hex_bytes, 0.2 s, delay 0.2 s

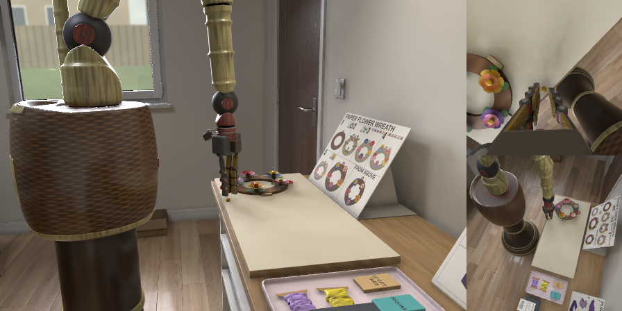R -25 382 1185, 1 100 0, -60 0 -80, 20. Base. Camera 445, 0 22 97, 100 2 0

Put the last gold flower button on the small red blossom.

7F180287A800800800D93800800800
